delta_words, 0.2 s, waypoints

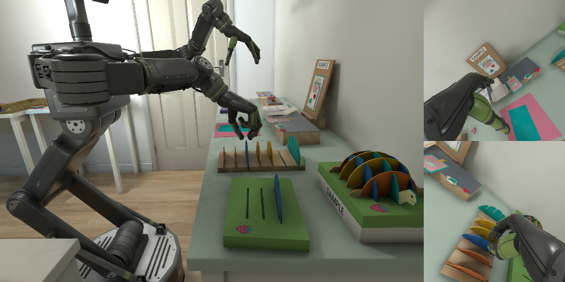R 84 222 678, 9 100 -1, 99 -9 -6, 9, tips 15 35 124, 24 59 125, 6 59 125, -10 41 66, -22 39 60. L 117 26 1013, 0 100 0, -100 0 7, 96, tips 15 12 123, 21 -106 124, 4 -106 125, -13 -107 122, -28 -104 102. Camera 312, -2 33 95, 100 7 0

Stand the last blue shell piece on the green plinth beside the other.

R down 14 close 1t500500500i500500500m500500500r500500500l500500500 L right 0
